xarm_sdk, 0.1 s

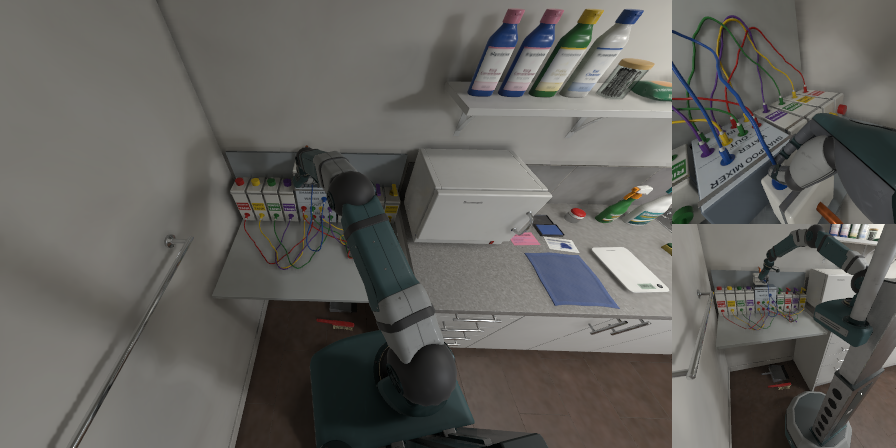R 804 140 1155, 54 -49 -68, 17 86 -48, 0, tips 17 36 124, 18 54 125, 7 44 66. Base. Head -10 49. Camera 11 162 1790, 64 -11 -76, -17 -99 0
arm.set_servo_cartesian([803.7, 139.5, 1155.3, -144.5, 33.4, -170.0])
arm.set_gripper_position(0)
arm.move_thumb(16.7, 36.2, 123.7)
arm.move_index(17.7, 53.7, 125.5)
arm.move_middle(6.6, 44.1, 65.6)
base.move(0.0, 0.0, 0.0)
head.move(-9.7, 49.3)

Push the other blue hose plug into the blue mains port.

arm.set_servo_cartesian([820.1, 131.7, 1156.8, -144.4, 34.0, -170.4])
arm.set_gripper_position(1)
arm.move_thumb(17.1, 53.7, 117.7)
arm.move_index(19.4, 36.1, 117.8)
arm.move_middle(6.6, 44.1, 63.5)
